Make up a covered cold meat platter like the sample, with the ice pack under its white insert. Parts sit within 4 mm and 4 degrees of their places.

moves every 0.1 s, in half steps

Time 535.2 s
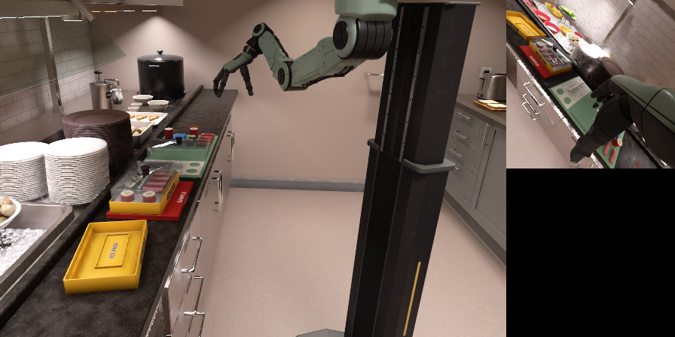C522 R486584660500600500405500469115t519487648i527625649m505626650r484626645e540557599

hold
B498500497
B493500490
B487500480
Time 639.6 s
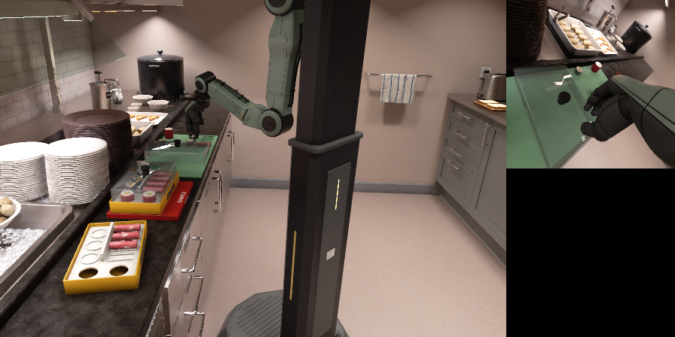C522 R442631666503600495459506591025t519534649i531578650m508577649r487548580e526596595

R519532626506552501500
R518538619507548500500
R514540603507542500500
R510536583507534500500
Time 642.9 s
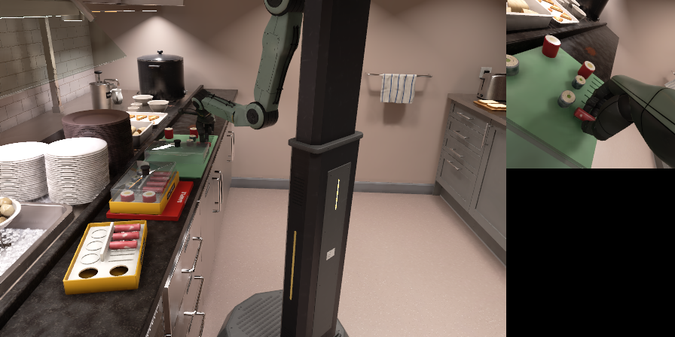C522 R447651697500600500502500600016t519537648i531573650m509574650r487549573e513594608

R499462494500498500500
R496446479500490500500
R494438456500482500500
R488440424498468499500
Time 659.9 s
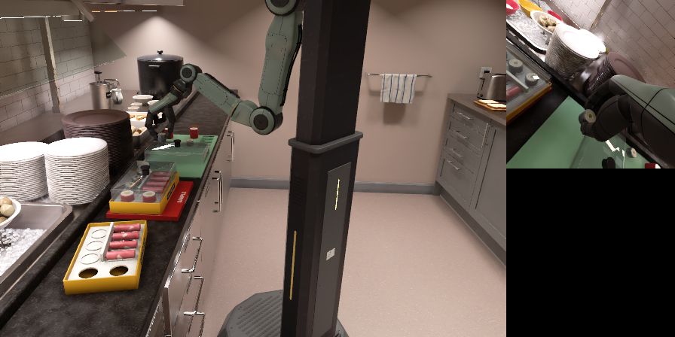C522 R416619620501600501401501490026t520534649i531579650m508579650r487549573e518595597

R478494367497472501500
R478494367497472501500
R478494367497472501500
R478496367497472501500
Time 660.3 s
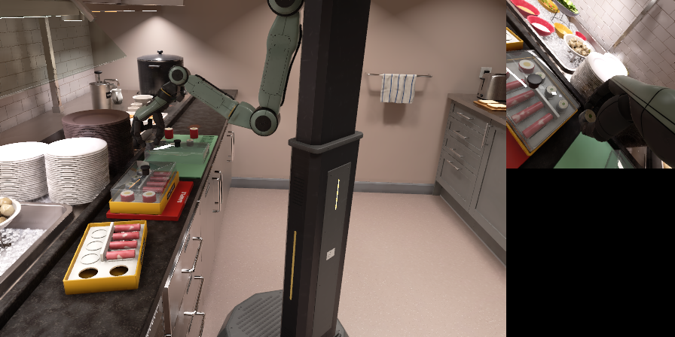C522 R411618591500600501405501469026t520534649i531579650m508579650r487549573e516595594

R478496364497474501500
R479496363496474502500
R482500365496472502500
R484504366497472501500
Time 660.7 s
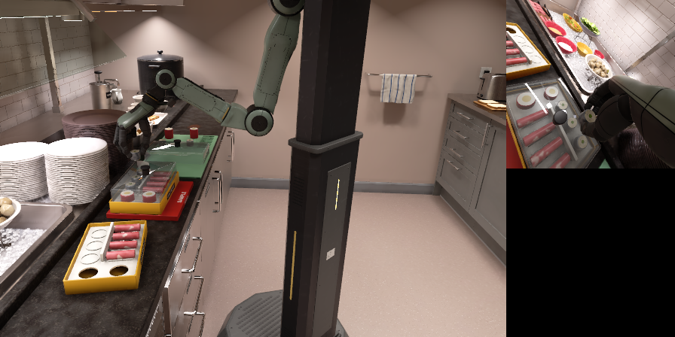C522 R407617561500600500413500451026t520534649i531579650m508579650r487549573e509594590

R486508367497474501500
R487512365497474501500
R489516364497474501500
R489516364497474501500
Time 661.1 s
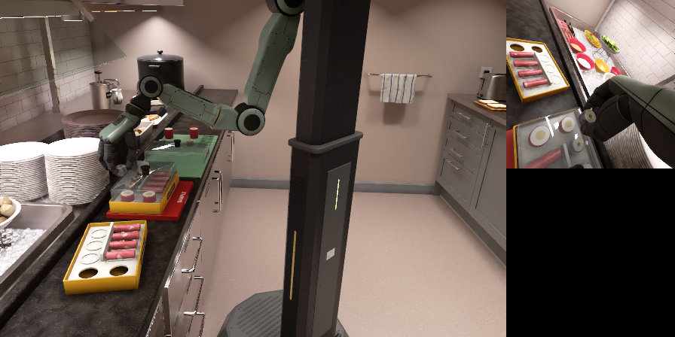C522 R404620532500600500425500434026t520534649i531579650m508579650r487549573e500591582

R493520366497474501500
R493524366497474501500
R492530371499476502500
R493534378499478502500
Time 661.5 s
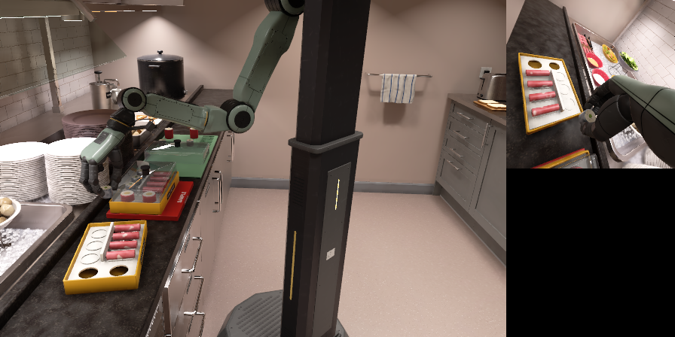C522 R402625503500600501438501421026t520534649i531579650m508579650r487549573e491586570

R495544405497482501500
R498550435497488501500
R499548467497494501500
R501538491
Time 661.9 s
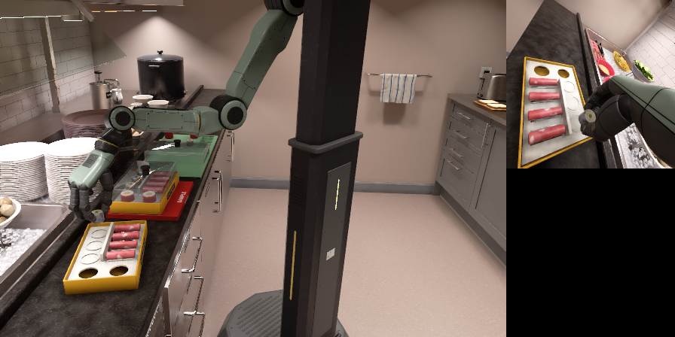C522 R402635488501600501447501416026t520534649i531579650m508579650r487549573e485581563

R500522500
R500508500499500502500
hold
hold
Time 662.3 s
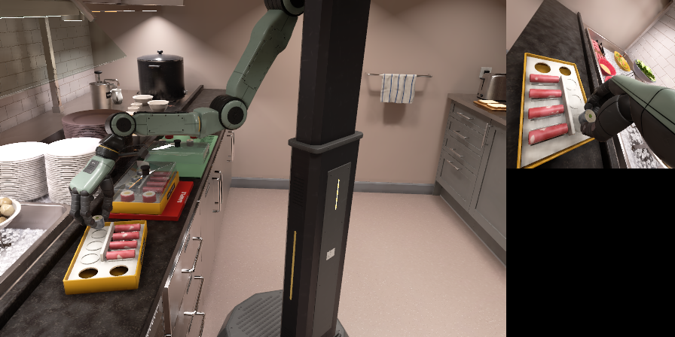C522 R402638488500600500447500415026t520534649i531579650m508579650r487549573e486581563

hold
hold
R501512503
R501526503
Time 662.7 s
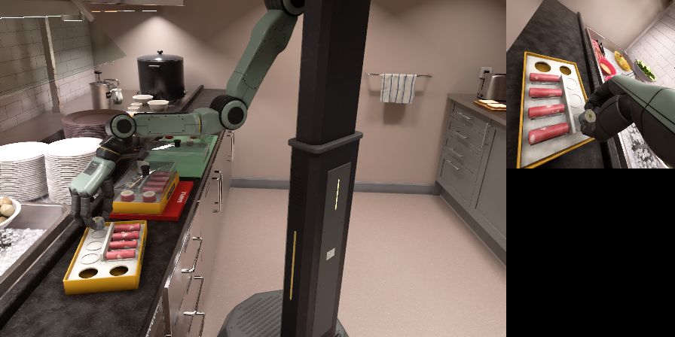C522 R402640488500600500447500415026t520534649i531579650m508579650r487549573e486581563

R502528501
R500522500
hold
hold
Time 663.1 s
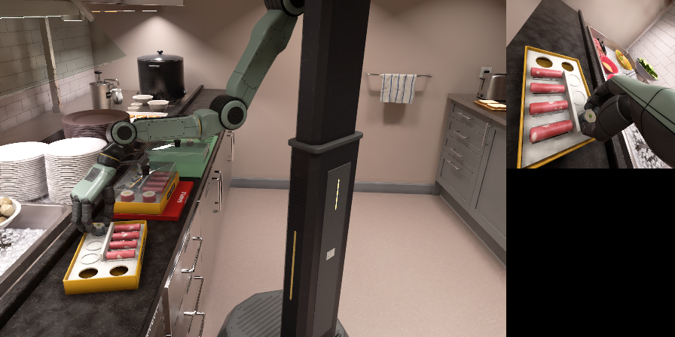C522 R402644488500600500447500415026t520534649i531579650m508579650r487549573e486581563

hold
hold
R500500500t500502500i500499500
Rt500501500i500499500m500499500
Rt500499500i500501500m500501500
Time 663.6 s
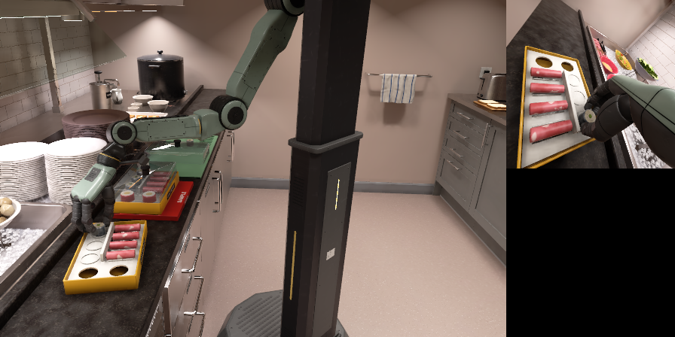C522 R402644488500600500447500415027t519533649i531580650m508579650r487549573e486581563

hold
Rt500499500i500502500m500502500
Rt500499500m500502500
Rt500497500i500503500m500503500
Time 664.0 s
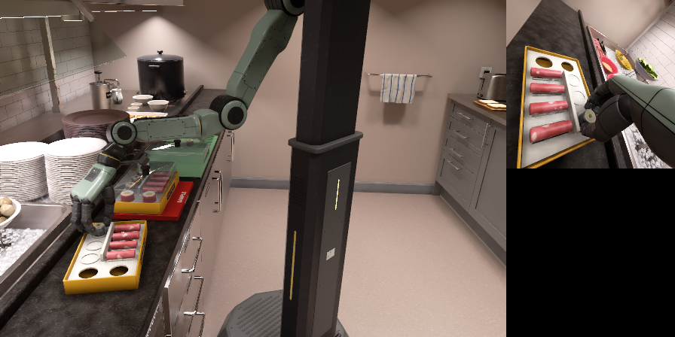C522 R402644488500600500447500415032t519531649i531582650m508582650r487549573e486581563

Rt500497500i500502500r500500501
Rr500499503
hold
hold
hold
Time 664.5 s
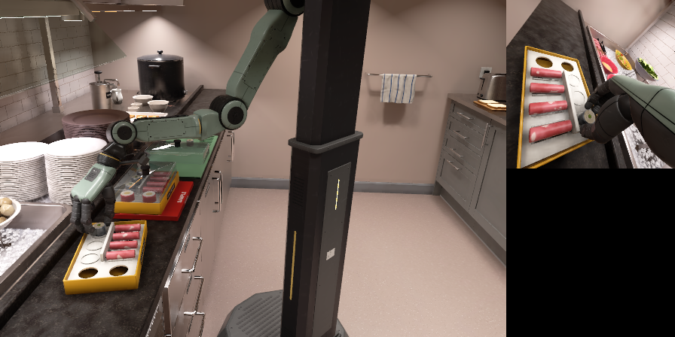C522 R402644488500600500447500415035t519530649i531583650m508584650r487548576e486581563

R500482500t501499500
R501462503
R503450518500504500500r500500501
R505446541501510498500r500500503
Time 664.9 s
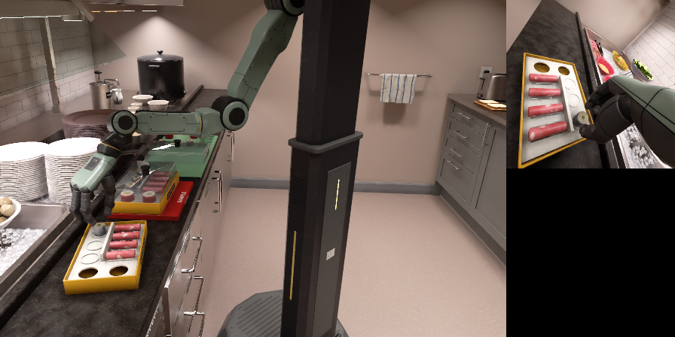C522 R402635491500600500445500417036t520529649i531583650m508584650r487548576e487582564

R509450573501518498500r500500503
R510456602501526498500r500500503
R512464618499530497500
R512468625500532496500t499500500
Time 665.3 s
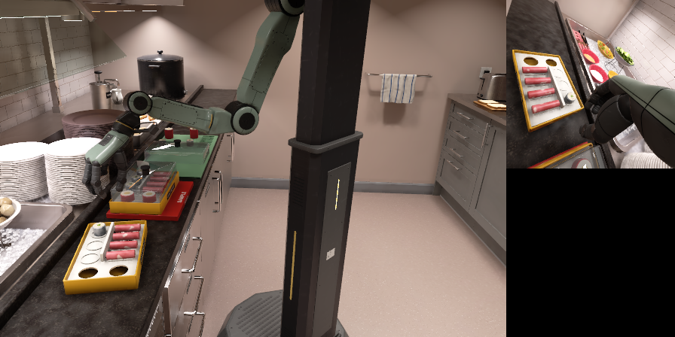C522 R404626513500600499429500429036t520529649i531583650m508584650r487548579e495589574

R514470626502532497500
R514472626504532498500
R514474626502532497500
R514476626502532497500
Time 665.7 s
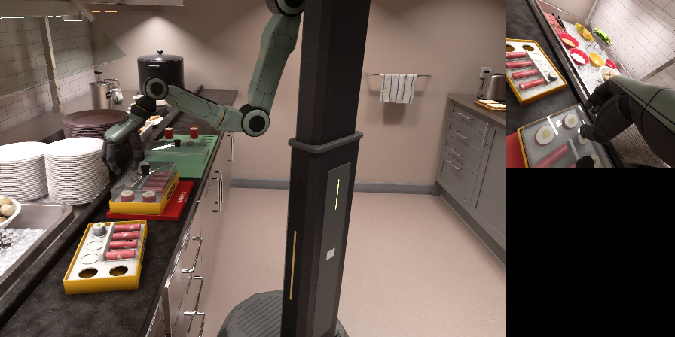C522 R407619541502600499414501449036t519529649i531583650m508584650r487548580e505593584

R515482629504532498500
R515488629504534498500
R516496627501534498500
R518504628501534498500
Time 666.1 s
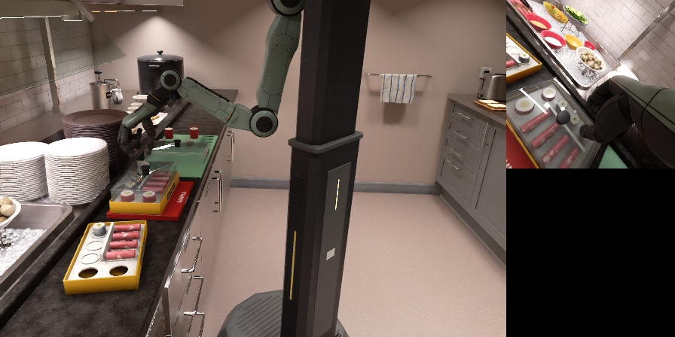C522 R411617569502600498404502472036t519529649i531583650m508584650r487548580e514595590

R518510628503534499500
R517514630503534499500
R518514628503534499500
R518516628504534500500
